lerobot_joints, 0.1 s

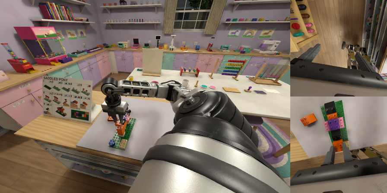R joints 41 59 -42 114 -110 102 113, 388 -291 154, 0 0 -100, -94 -35 0, 24. L joints -5 115 19 107 117 -95 23, 351 395 377, 0 0 -100, 0 -100 0, 110. Torso joints 432. Base. Head -58 36. Camera 86 -74 561, 43 -69 -59, -85 -53 0
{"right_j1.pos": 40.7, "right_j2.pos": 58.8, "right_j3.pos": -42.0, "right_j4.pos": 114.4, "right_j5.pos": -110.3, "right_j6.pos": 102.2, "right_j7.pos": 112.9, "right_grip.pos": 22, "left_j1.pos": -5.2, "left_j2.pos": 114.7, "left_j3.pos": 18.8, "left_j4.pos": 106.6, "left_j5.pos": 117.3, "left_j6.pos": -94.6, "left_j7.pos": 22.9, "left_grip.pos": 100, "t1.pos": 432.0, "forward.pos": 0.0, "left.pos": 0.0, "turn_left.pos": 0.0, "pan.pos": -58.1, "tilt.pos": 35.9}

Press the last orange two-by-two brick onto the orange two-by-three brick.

{"right_j1.pos": 39.2, "right_j2.pos": 58.6, "right_j3.pos": -42.8, "right_j4.pos": 113.8, "right_j5.pos": -111.9, "right_j6.pos": 100.3, "right_j7.pos": 112.5, "right_grip.pos": 0, "left_j1.pos": -5.2, "left_j2.pos": 114.7, "left_j3.pos": 18.8, "left_j4.pos": 106.6, "left_j5.pos": 117.3, "left_j6.pos": -94.6, "left_j7.pos": 22.9, "left_grip.pos": 100, "t1.pos": 432.0, "forward.pos": 0.0, "left.pos": 0.0, "turn_left.pos": 0.0, "pan.pos": -58.0, "tilt.pos": 35.9}
